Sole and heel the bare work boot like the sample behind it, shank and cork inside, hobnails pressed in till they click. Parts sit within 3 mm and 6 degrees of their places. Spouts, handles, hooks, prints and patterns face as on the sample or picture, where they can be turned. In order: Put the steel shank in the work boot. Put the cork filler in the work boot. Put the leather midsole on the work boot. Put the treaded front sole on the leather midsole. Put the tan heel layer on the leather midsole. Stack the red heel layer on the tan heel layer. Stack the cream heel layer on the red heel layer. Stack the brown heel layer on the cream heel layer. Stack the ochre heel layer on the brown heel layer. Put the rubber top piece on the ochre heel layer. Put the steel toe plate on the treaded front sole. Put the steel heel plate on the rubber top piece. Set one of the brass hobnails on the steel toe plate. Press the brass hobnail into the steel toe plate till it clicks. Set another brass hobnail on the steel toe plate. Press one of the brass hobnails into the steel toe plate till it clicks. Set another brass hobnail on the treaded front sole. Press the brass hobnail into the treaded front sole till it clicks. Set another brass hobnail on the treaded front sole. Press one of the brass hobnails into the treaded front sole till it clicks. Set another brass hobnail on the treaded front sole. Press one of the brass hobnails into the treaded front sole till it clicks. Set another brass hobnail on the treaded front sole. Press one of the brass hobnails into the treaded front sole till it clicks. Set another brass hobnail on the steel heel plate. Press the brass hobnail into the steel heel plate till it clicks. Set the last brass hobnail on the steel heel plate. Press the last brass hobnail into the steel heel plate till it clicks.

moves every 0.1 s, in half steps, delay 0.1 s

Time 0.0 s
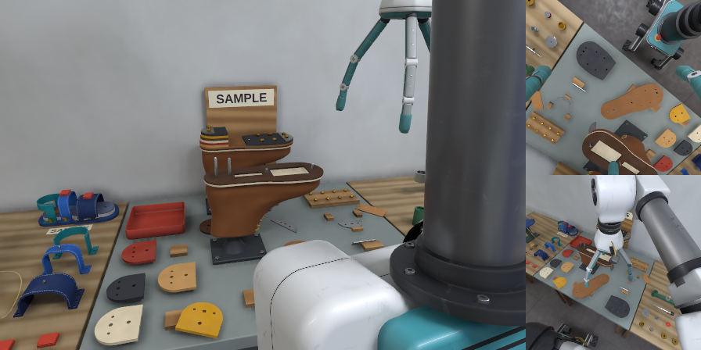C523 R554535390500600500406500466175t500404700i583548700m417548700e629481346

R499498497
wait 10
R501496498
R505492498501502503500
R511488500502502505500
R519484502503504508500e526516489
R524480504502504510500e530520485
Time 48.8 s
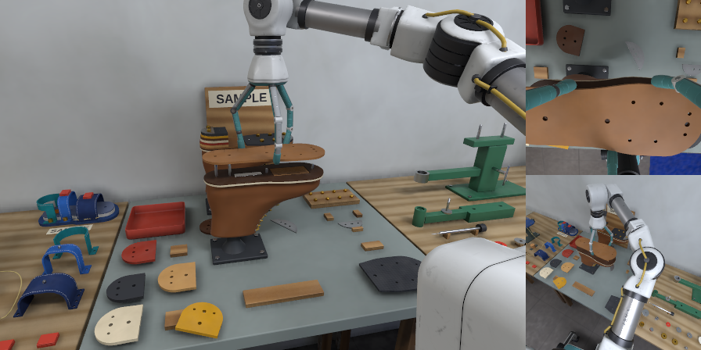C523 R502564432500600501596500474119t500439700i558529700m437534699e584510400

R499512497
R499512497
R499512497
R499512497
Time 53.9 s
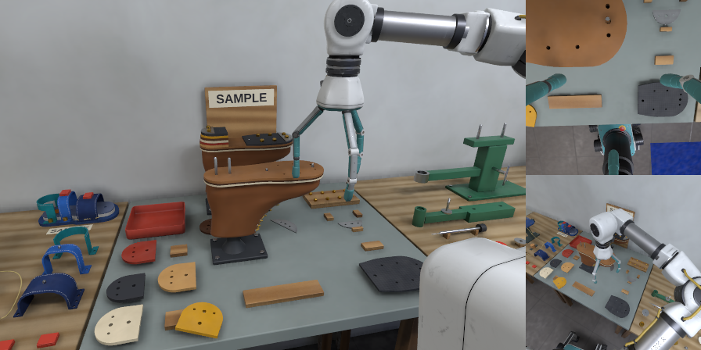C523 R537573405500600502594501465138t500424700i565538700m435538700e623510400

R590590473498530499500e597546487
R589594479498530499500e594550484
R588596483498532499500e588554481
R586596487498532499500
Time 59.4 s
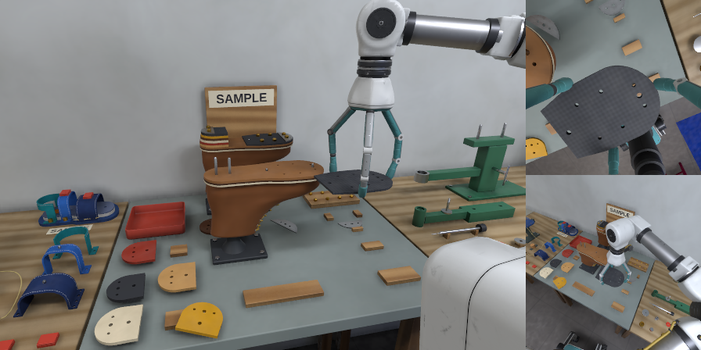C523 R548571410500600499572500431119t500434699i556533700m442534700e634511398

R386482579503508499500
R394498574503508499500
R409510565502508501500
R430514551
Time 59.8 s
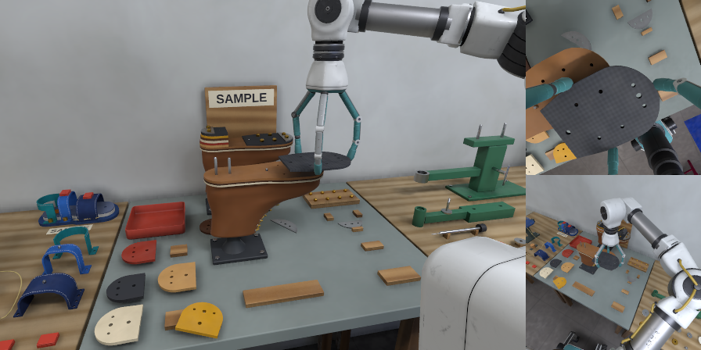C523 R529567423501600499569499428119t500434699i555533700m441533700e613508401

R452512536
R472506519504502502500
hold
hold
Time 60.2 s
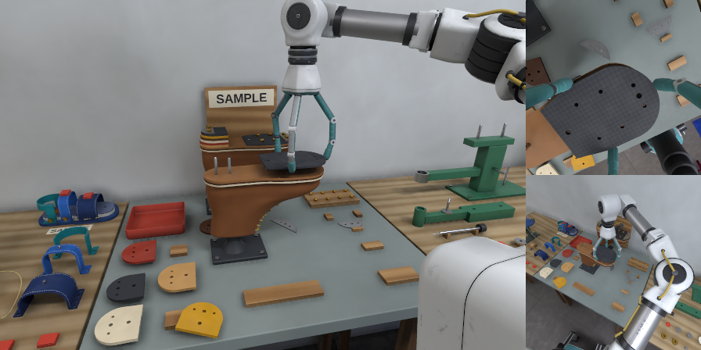C523 R519569431500600499567499426119t500434699i555533700m441533700e603510402

R499498497t499511501i489493501m515490501
hold
hold
R500500496
R500502496
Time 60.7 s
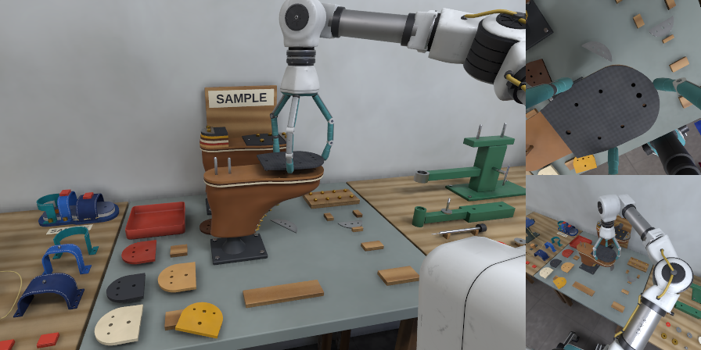C523 R519569431500600500567500426119t500434700i556532700m442533700e602510403

R500506496500498500500
R500510496t499512500i490494500m516489500
R499512497
R499512497
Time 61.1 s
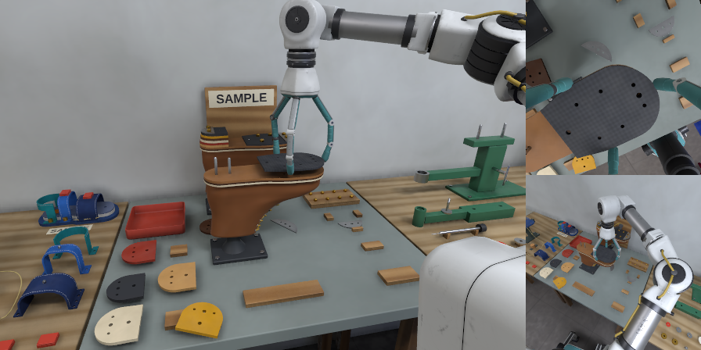C523 R519570431500600500568500426119t500434700i556532700m442533700e603510403

R499512497
R499512497t499511501m514489501
R499510497
hold
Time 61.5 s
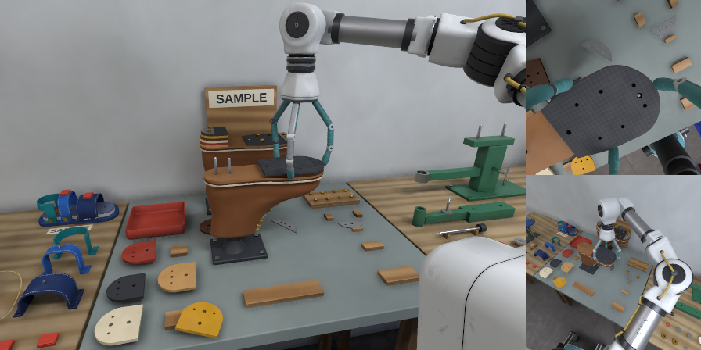C523 R519573431500600500568500426119t500434699i556533700m442534700e603511403

Rt499511500m516489500
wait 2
Rt499506500i495497500m508494500
Rt500500501i499500500m499500500
Rt500499500i501500500
Rt500499500i501501500m499501500
Rt500498500i502501500m499501500
Rt500498500i502501500m498501500
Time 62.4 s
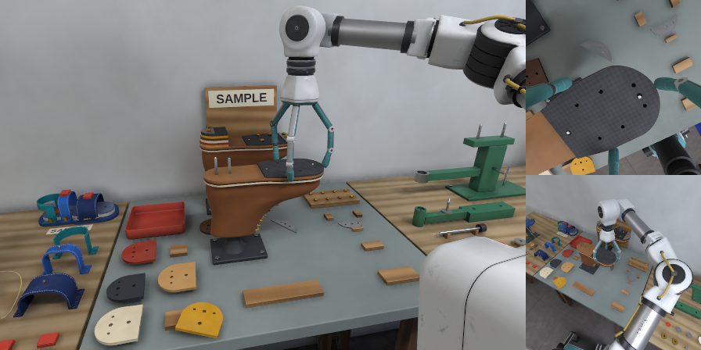C523 R519574431500600500568500426125t500431699i558534700m440536699e603512404

Rt500498500i502501500m498501500
Rt500498500i503501500m499500500
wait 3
R499490497
R499482497
R499468497
R500462496
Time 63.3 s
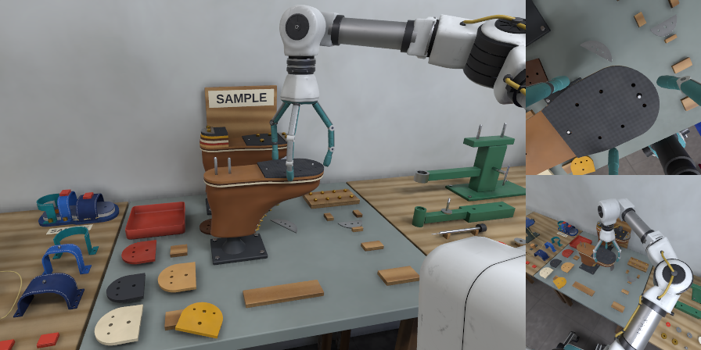C523 R519573431500600500568500426129t500429700i561535700m438536700e603511403

R500460496
R498466495
R497478497
hold
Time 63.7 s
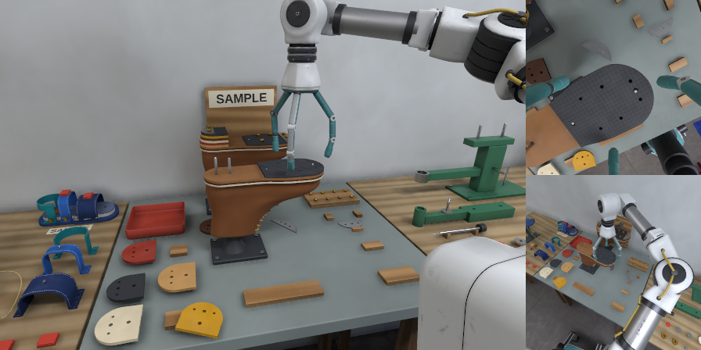C523 R519567431500600500568500426129t500429700i561535700m438536699e603509402

R499496497
hold
hold
hold
B500501500
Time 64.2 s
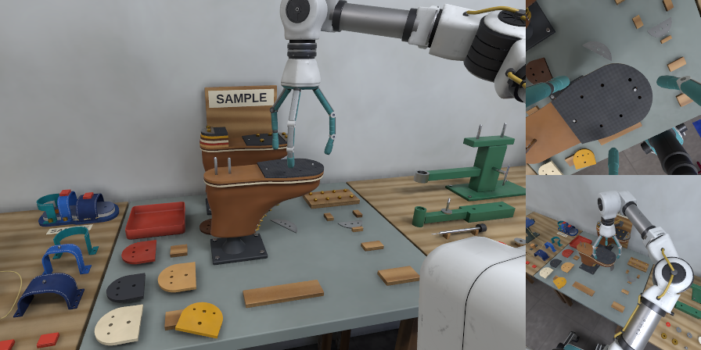C523 R519566431500600500568500426129t500429700i561535700m438536700e602509402

B501508500
B503522500
B505538500
B507552500
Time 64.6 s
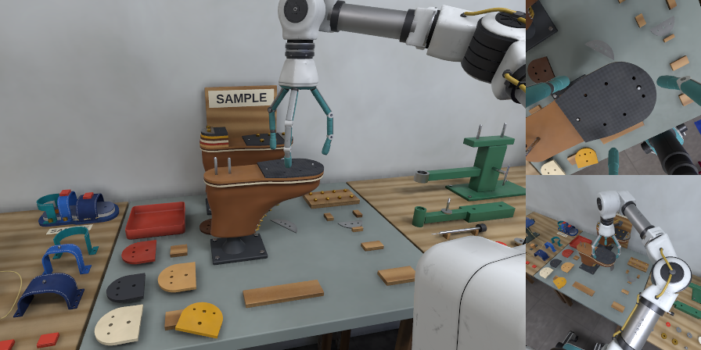C523 R516566431499600500568501426129t500429700i561535700m438536700e599509401

B508559500
B508560500
B507555500
B506545500
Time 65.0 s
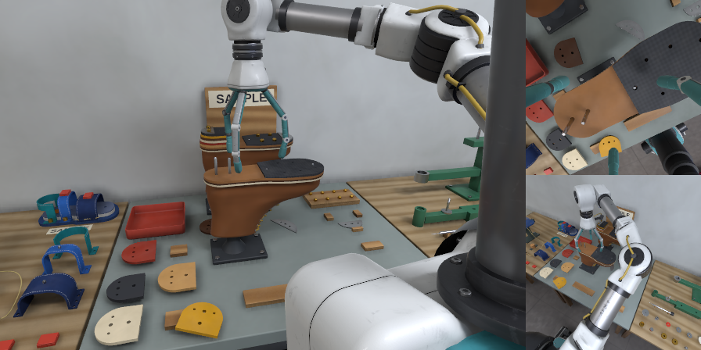C523 R489566424501600500568500427129t500429700i561535700m438536700e574508396

B505531500
B503515500
hold
hold
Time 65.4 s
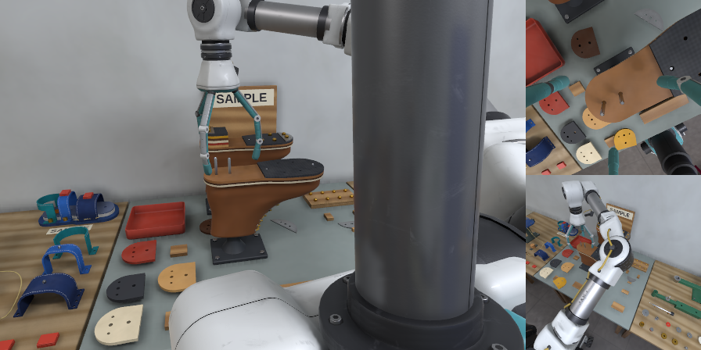C523 R477566422501600501568500426129t500429700i561535700m438536699e563509393

hold
hold
hold
hold
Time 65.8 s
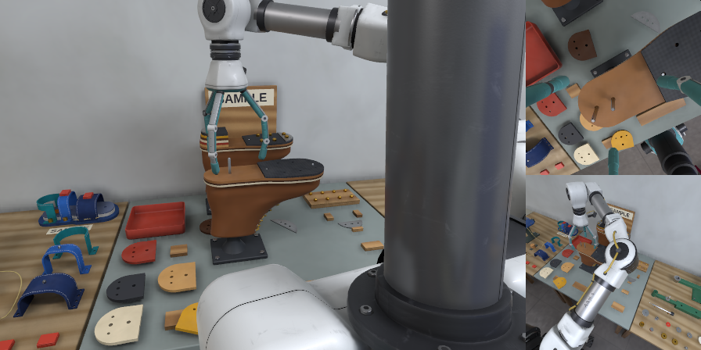C523 R480566423500600500568500426129t500429700i561535700m438536700e564509394

hold
hold
hold
R499486497
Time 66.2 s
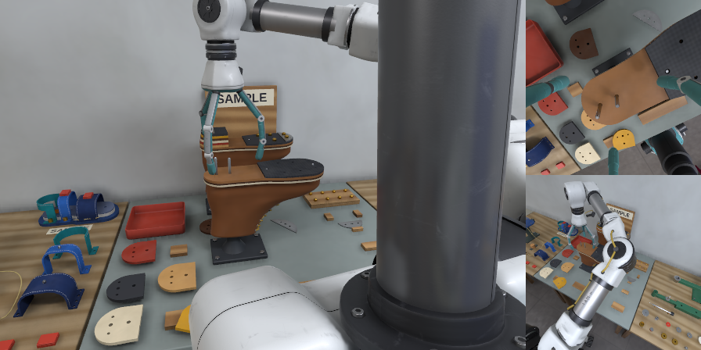C523 R479566422500600500568500426129t500429700i561535700m438536699e562509393

R499476493t500503500i498499500m502498500
R493472482500502500500t500508500i494496500m507496500
R486480468t500512500i490494500m510494500
R475498448500504500500t500512500i490494500m511494500
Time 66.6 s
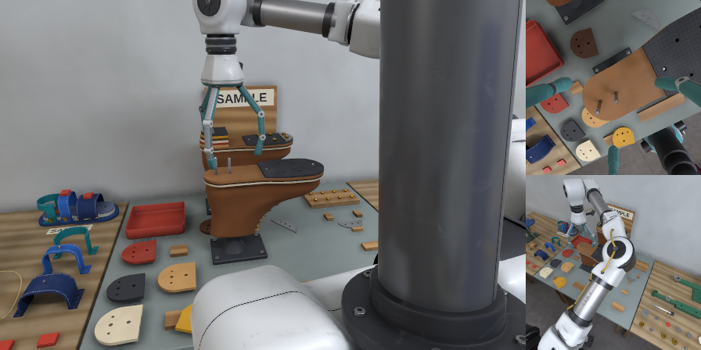C523 R479563421500600500567500426117t500435700i557533700m443533699e562508393

R463518428500506500500t500512500i490494500m511494500
R456544416500508500500t500502500i498499500m502499500
R449566411t500505500i494496500m506496500
R444590422t500503500i498499500m502499500
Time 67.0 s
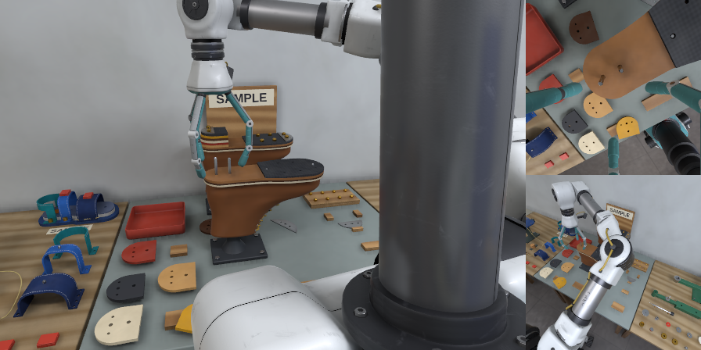C523 R473567410500600500565500424096t500446700i547527700m453527699e560507392

R443604434t500505500i496498500m504498500
R445614450500498500500t500504500i495498500m505497500e458544517
R447618460500496500500t500508499i489494499m511494499
R451622468500496500500t500501500i498499500m502499500
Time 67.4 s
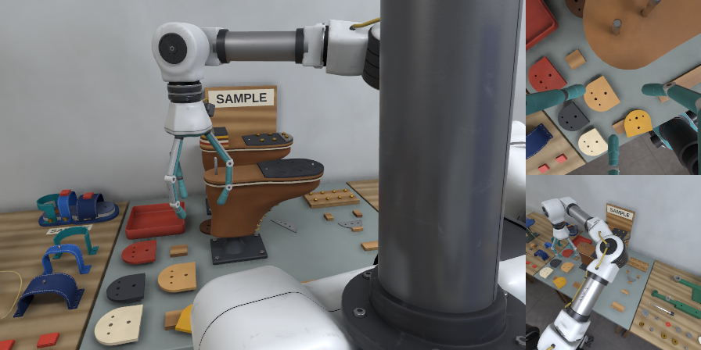C523 R464584399500600501565500424081t500453699i541524700m460523699e554512394

R451620472499494502500t500497500i503502500m496502500
R456610477
R463596480499496502500e462544508
R472574484e472536505
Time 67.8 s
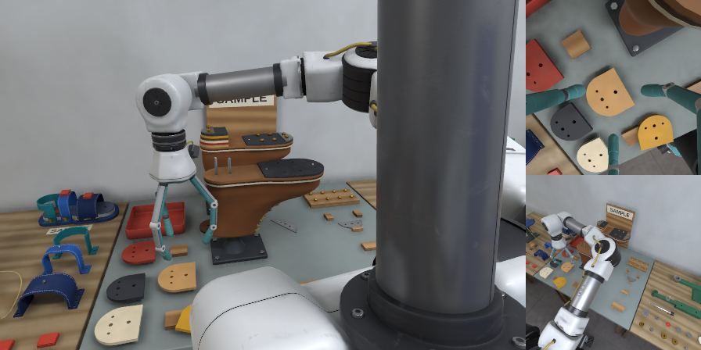C523 R456605395500600500567500426083t500452699i541524699m459524699e545521397

R481554490500498500500
R490530493
hold
hold
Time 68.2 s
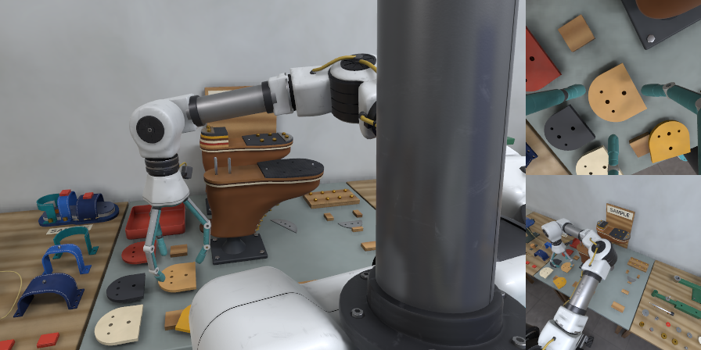C523 R453614394500600500568500426083t500452699i541524699m458524699e541526397

hold
hold
R496510498502500501500
R496524498502502501500
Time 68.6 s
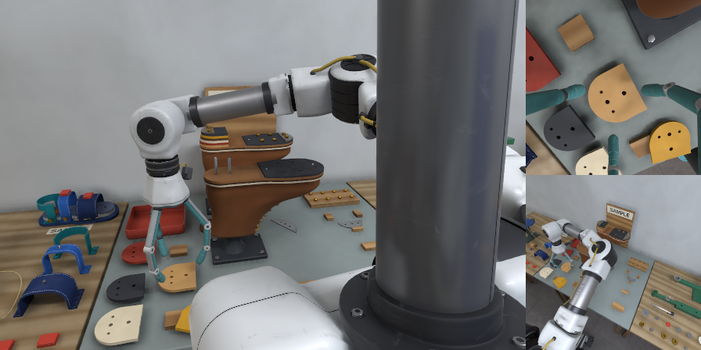C523 R453614394500600500568500426083t500452699i541524699m458524699e541526397

R496532498
R498530499t500502500i498499500m502499500
R499522497t500505500i494496500m506497500
R499516497t500502500i499499500m502499500
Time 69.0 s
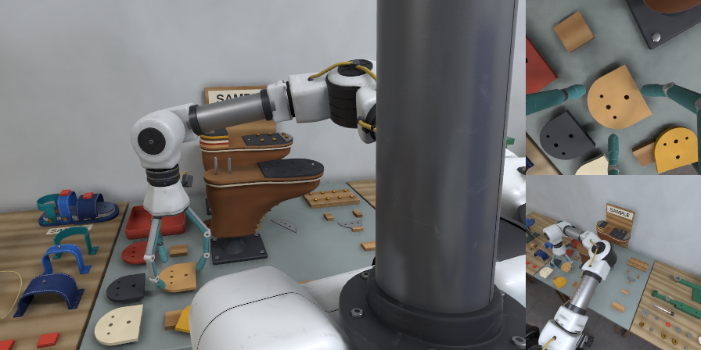C523 R452619394500600500567500426081t500453699i540524699m459523699e540528398

R499508497
Ri502501500
hold
Rt500506500i495497500m505497500
R499498497t500511500i490494500m510494500
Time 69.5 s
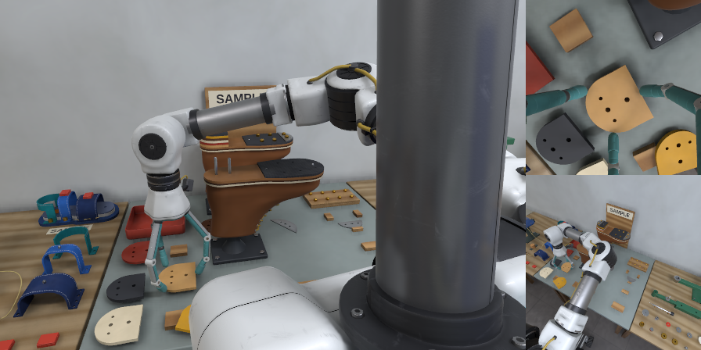C523 R453621394500600500567500426078t500454699i540523699m461523699e540529398

Rt500506500i495497500m504497500
Rt500504499i493496499m506496499
Rt500508499i489493498m512494498
Rt500509498i487492497m513493497
Rm513493498
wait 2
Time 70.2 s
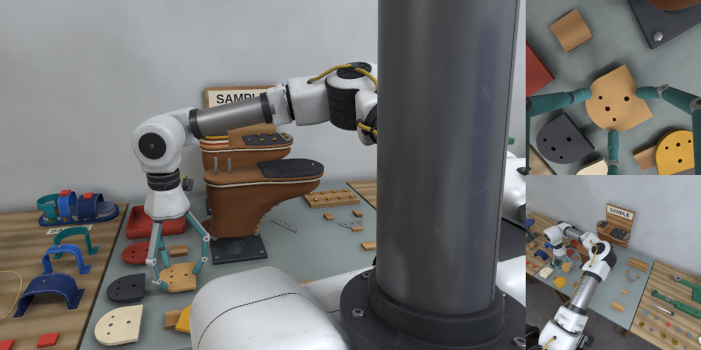C523 R453620394500600500567500426066t500461699i535520699m465520699e540529398

R499494497
R499486497
R499476497
R499464497
R498452499500498500500
R498438504
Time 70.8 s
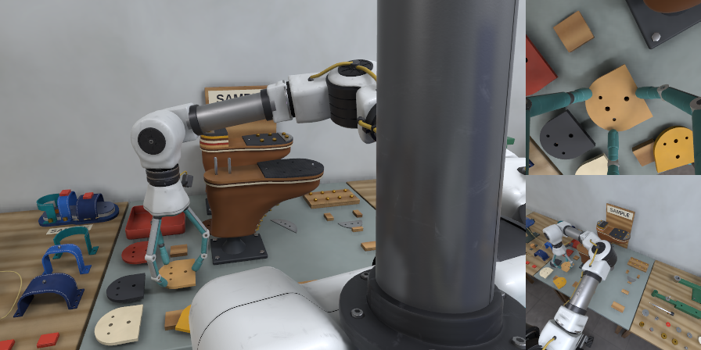C523 R452617394500600500567501426066t500461699i535520699m465520699e540528398

R499416508500496500500
R502396512
R503382514
R505374519501498498500e506446481
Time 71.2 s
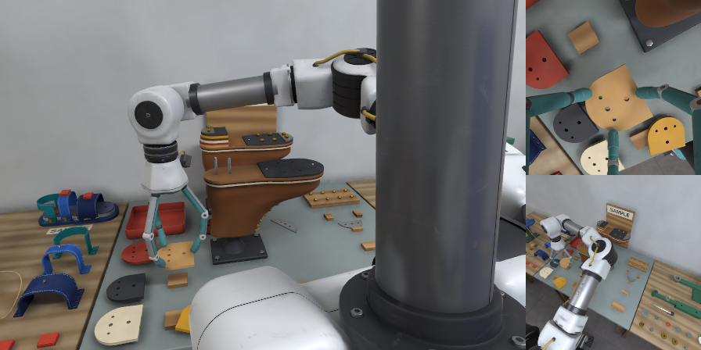C523 R453605395500600500568500427066t500461699i535520699m465520699e542522396

R506370522501496498500
R509368525
R514370528
R523374534500498500500
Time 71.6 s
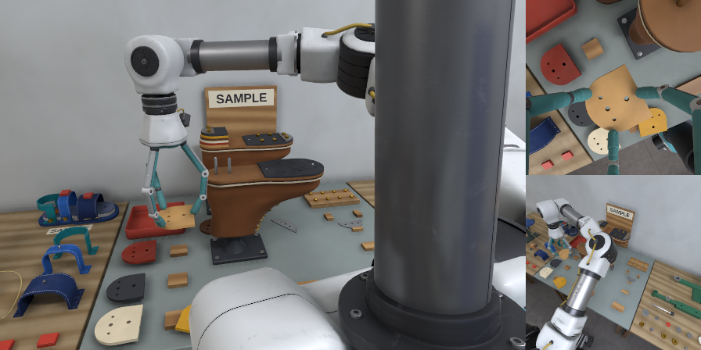C523 R454584399500600500569500428066t500461699i535520699m465520699e543513393

R533382540500500500500
R544392549
R558416557500502500500
R567442561500504500500
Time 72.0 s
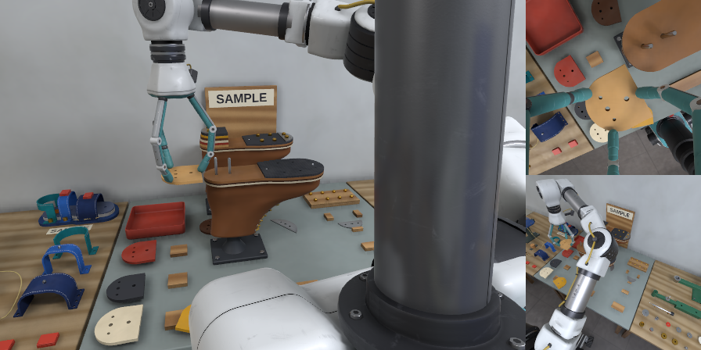C523 R459564406500600500570500428066t500461699i535520699m465520699e546506390

R571474563
R567496557501504498500e545506511
R553508544e537508509
R539510532501504498500e528504506
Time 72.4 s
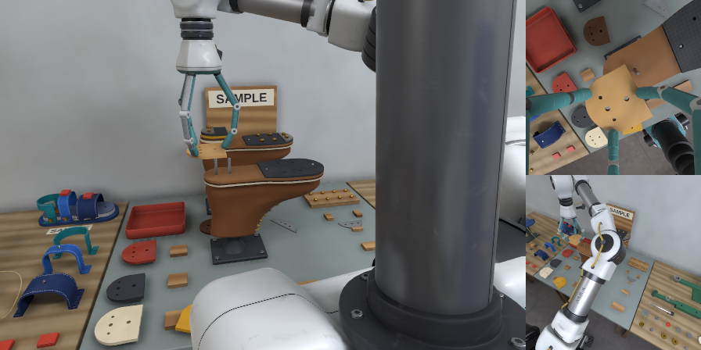C523 R470557417499600500568500427066t500461699i535520699m465520699e554505391

R520508515e515506504
R508504506
hold
hold
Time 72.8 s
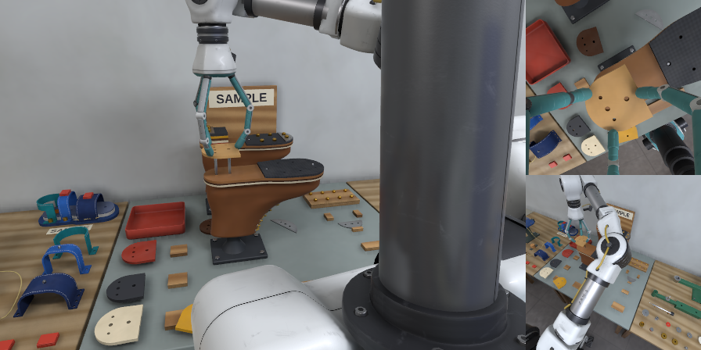C523 R475559421500600500567500426066t500461699i535520699m465520699e558506391

hold
hold
hold
R497496497
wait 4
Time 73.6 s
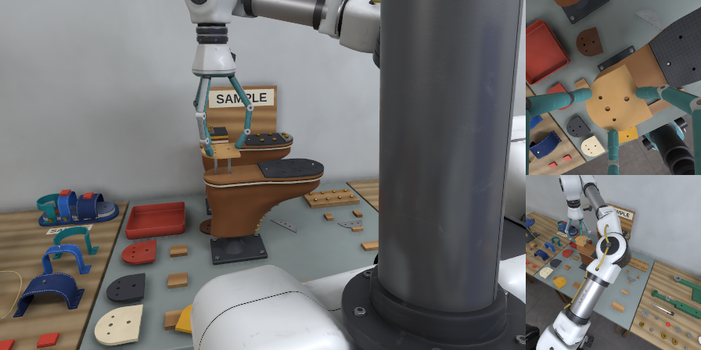C523 R475559421500600500567500426066t500461699i535520699m465520699e557506391

R497502497
R497504497
R499510497
R499512497
R499512497
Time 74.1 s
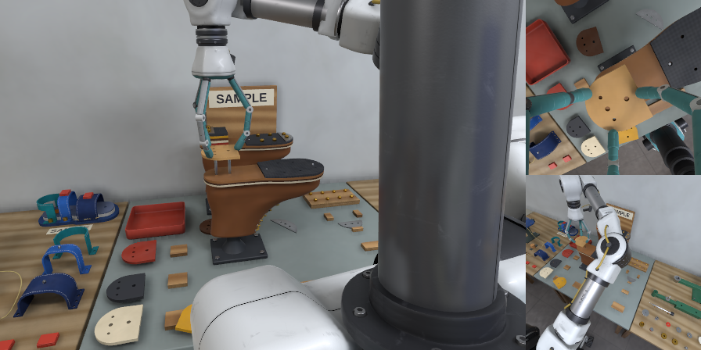C523 R475560421500600500567500426066t500461699i535520699m465520699e557506392

R499512497
R499512497
R500512496500498500500
R499514497
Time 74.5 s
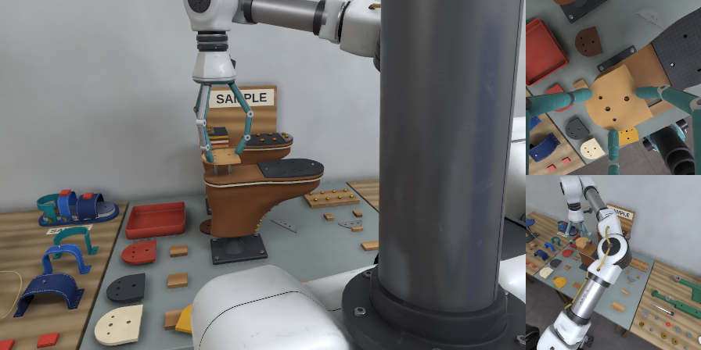C523 R475562421500600500567500426066t500462699i535520699m466520699e558507392

R499512497
R499512497
R499512497
R499512497
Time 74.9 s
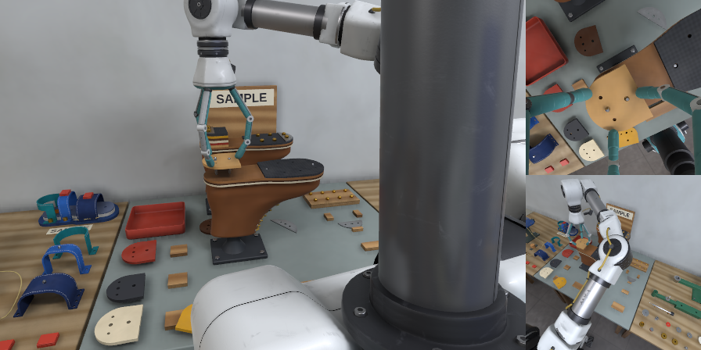C523 R475565421500600500568500426066t500462699i535520699m466520699e558508393

R499512497
R499512497
R499512497
R497512497
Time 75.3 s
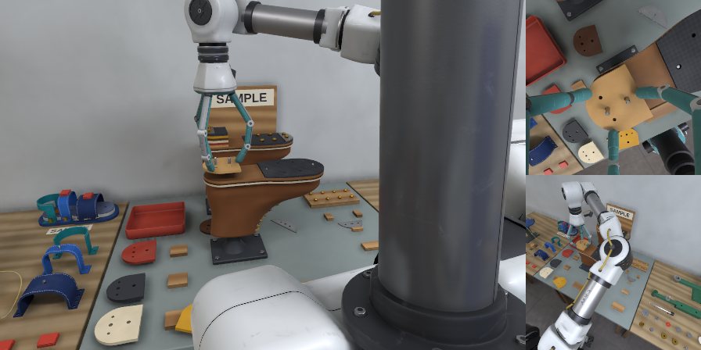C523 R475567421500600500568500426066t500462699i535520699m466520699e559509393

R497512497
R498512495
R500514496
R500512496
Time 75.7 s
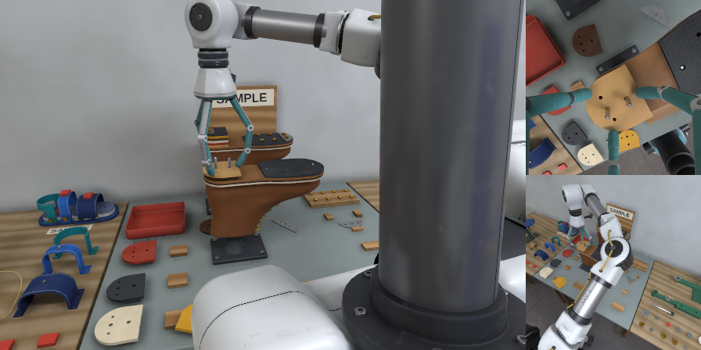C523 R475570421500600500568500426066t500462699i535520699m466520699e559510394

R499508497
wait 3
Rt500509499
Rt500505500i491495499m509495499
Rt500499501i498499500m501499500
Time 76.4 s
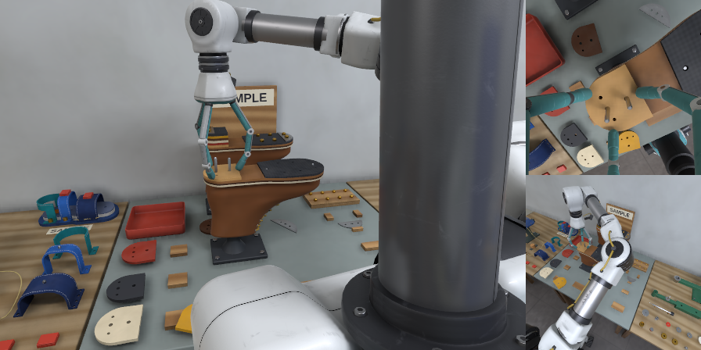C523 R475571421500600500568500426066t500462699i535520699m466520699e559511394

Rt500494500i503502500m496502500
Rt500493500i504503500m495503500
Rt500495500
Rt500499500
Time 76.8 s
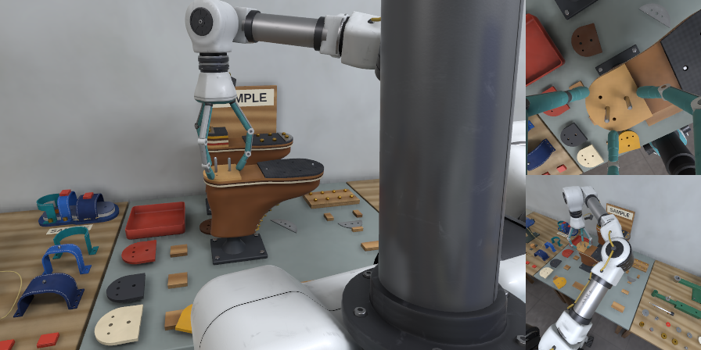C523 R475571421500600500568500426074t500456699i537521699m463521699e559511394

hold
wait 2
R497486497
R494472499
R478462510500496500500
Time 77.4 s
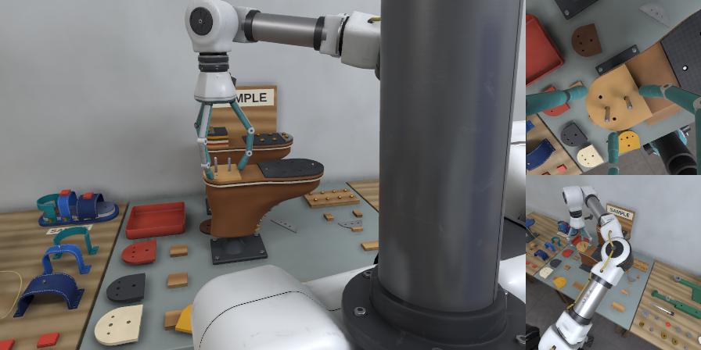C523 R475571421500600500568500426077t500455699i539522699m461522699e559511394

R459462519500492500500
R427476528500488500500
R399498527500488500500
R383528515501490498500
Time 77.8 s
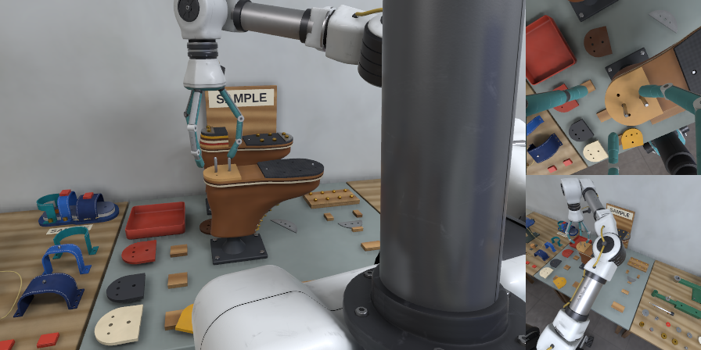C523 R468565425500600499571500430077t500455699i539522699m461522699e551510393

R379556503503492499500
R390580488
R403598478504500502500
R416610473
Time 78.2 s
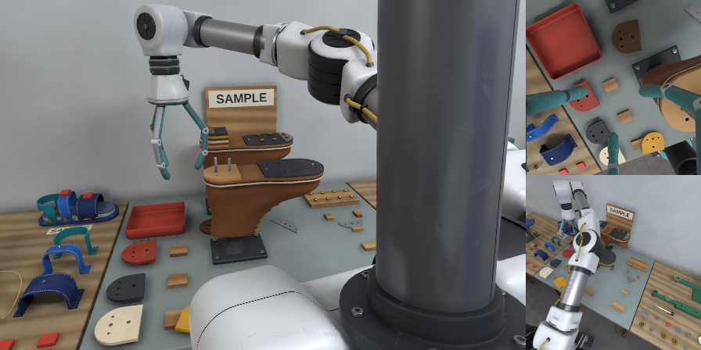C523 R448575426501600499574499433077t500455699i539522699m461522699e530516390

R422616469501504503500t500499500i501501500
R427618467501506503500
R429616463t500497500i502501500m498501500
R436608466502506501500i502501500
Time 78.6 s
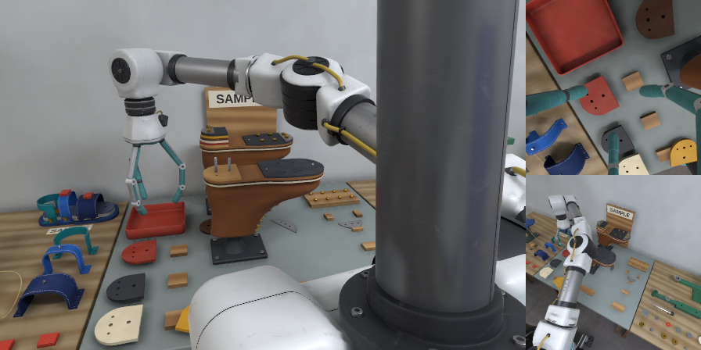C523 R435595421500600500572500431078t500454699i540523699m461522699e519526389

R444596469m498501500
R456574477
R468552482502502501500
R483528488
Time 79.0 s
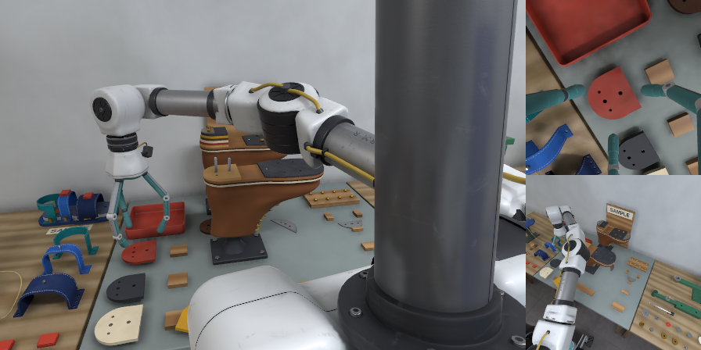C523 R426611417500600500571500429082t500452699i541524699m459524699e511536386

hold
hold
hold
hold
R503512499
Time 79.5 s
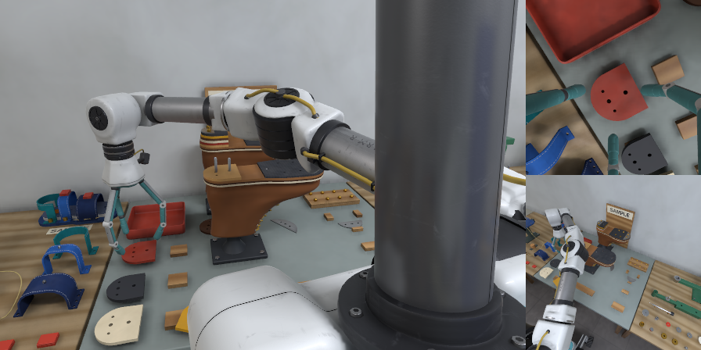C523 R424613416500600501570501429082t500452699i541524699m459524699e509538385

R503526499498500499500
R503534499
R501532498t500503500i498499500m502499500
R501522498t500504500i495497500m505497500
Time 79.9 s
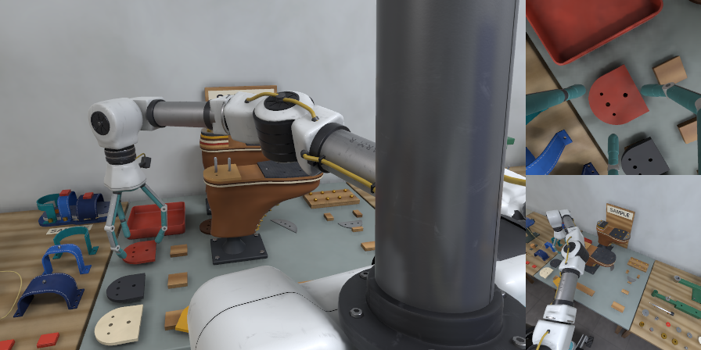C523 R425617416500600500570500429082t500452699i541524699m459524699e509540386

R500516496t500502500i498499500m502499500
hold
hold
hold
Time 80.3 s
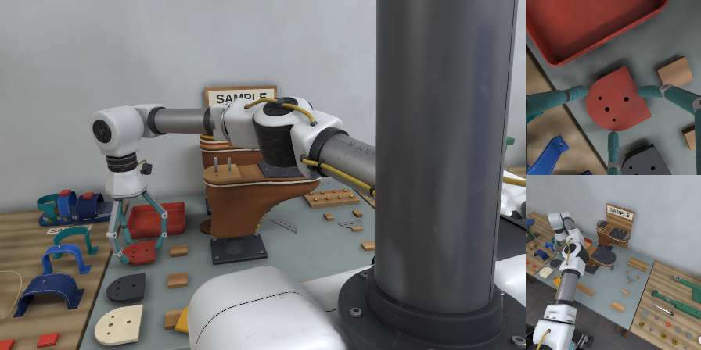C523 R425621416500600500570500429076t500455699i538522699m462522699e509542386

R501498498t500503500i498498500m503499500
Rt500508500i493496500m507496500
Rt500512500i490494500m510494500
Rt500504499i495497499m505497499
Rt500507499i489494498m511494498
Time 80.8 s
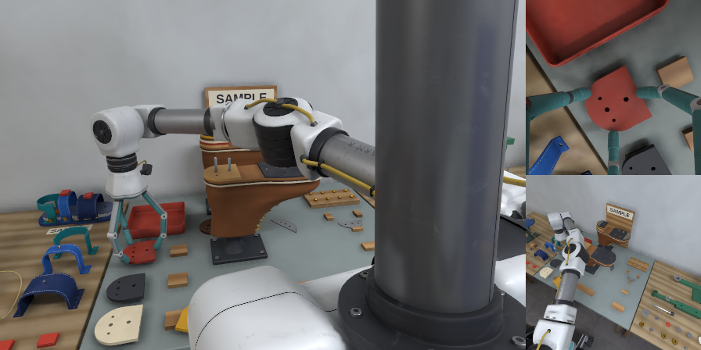C523 R425620416500600500570500429064t500462699i534519700m466520700e509542386

Rt500509498i487493497m513492497
Ri487492498m514492498
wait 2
R499494497m514492497
R499486497
R502474496
R503462497
